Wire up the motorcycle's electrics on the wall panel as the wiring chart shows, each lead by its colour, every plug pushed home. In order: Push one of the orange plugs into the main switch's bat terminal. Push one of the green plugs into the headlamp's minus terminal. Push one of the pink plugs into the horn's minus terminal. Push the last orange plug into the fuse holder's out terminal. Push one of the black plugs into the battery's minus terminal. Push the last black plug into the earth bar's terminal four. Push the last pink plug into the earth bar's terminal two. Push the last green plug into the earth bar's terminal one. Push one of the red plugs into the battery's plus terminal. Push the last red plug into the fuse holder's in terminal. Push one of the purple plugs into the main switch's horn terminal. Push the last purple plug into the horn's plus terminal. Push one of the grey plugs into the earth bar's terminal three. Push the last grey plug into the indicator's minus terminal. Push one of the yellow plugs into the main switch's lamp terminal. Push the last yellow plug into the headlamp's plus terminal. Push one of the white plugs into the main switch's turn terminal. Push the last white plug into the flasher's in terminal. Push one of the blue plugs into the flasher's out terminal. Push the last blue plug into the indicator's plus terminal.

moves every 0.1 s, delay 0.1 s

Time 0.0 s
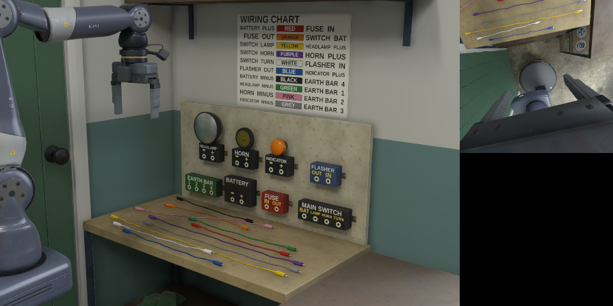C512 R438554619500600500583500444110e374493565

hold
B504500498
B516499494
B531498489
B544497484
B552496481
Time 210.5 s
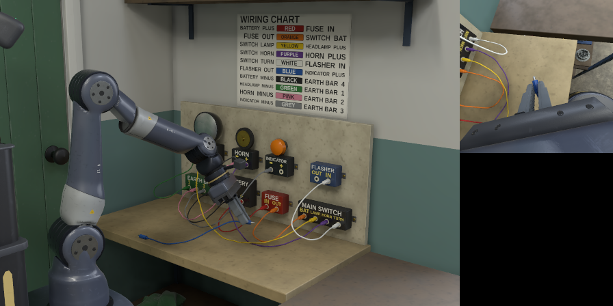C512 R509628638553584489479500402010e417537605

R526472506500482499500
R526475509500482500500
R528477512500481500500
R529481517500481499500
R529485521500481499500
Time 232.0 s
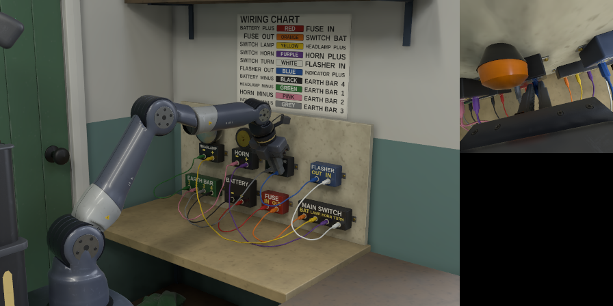C512 R535611704533586538576500435011e448555630

hold
hold
R498499499500500501511
hold
hold
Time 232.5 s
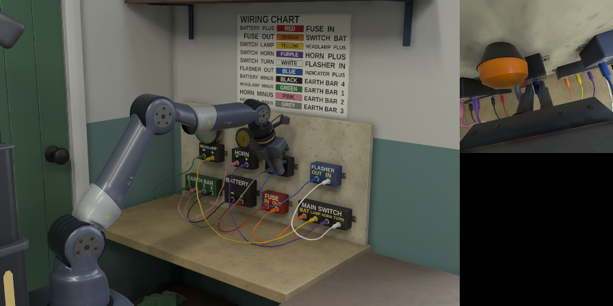C512 R534612704533586539576500435019e448554630

hold
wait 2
R492492490
R484485480
R475485470
R468494464
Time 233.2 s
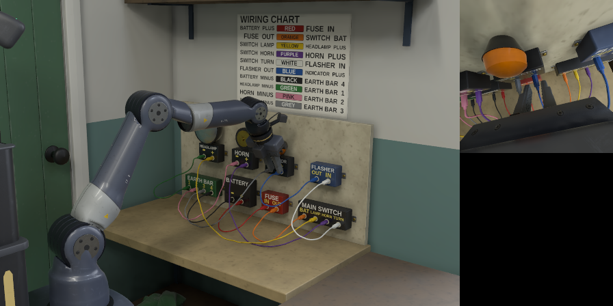C512 R531608700533586539576500435022e444551626

R465500459
R465502458
R465498460
R465491460500500500540
R468481463500500500540
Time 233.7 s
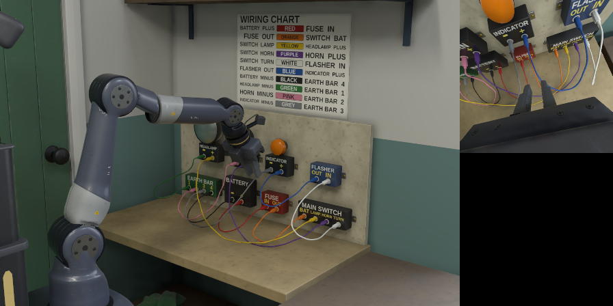C512 R513607679533586539576500435022e424539610

R471472466499500500540
R476466472499500501539
R480463477
R486469482
R490478488
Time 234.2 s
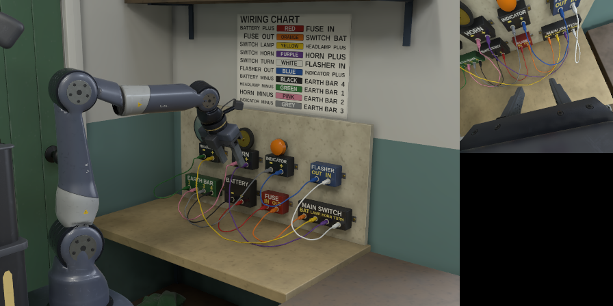C512 R498592662533586539576500435058e405535597

R495488494
hold
hold
hold
hold
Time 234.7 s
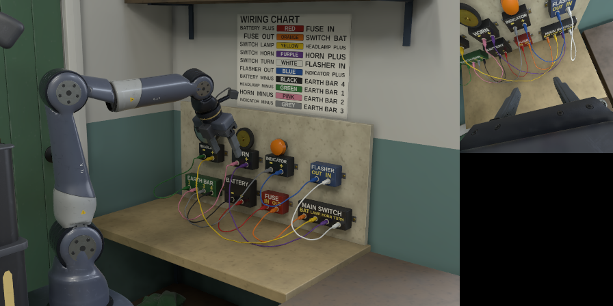C512 R495587658533586539576500435070e402535595

hold
hold
R501500500
hold
hold
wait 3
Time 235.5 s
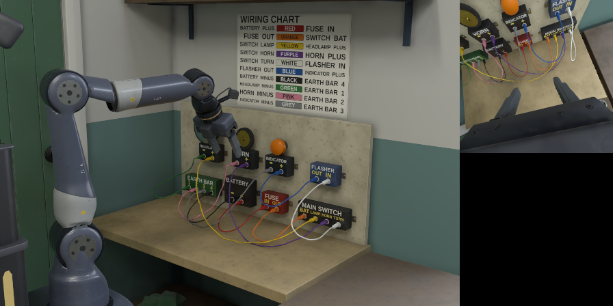C512 R495587659533586539576500435070e402535596

hold
hold
hold
hold
hold
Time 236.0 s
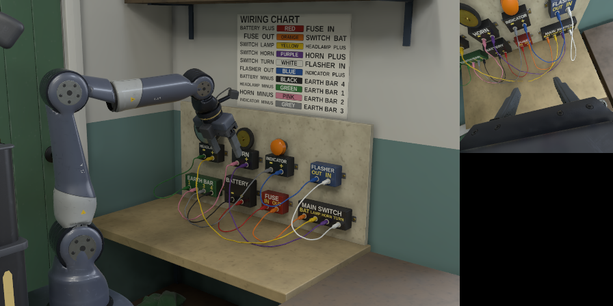C512 R495587659533586539576500435070e402535596

done
